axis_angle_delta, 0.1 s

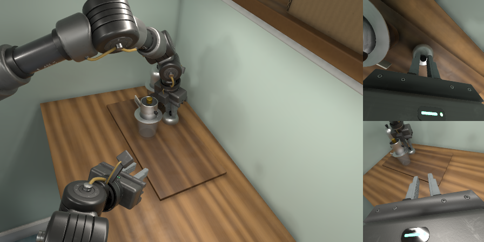R 494 214 160, 28 85 -46, 95 -31 0, 24. L 527 592 54, 10 17 -98, 85 -52 0, 18. Camera 587 -217 710, -2 76 -65, 98 13 13

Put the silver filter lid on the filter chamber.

left position: 0.0 0.0 0.0; gripper: 0.6
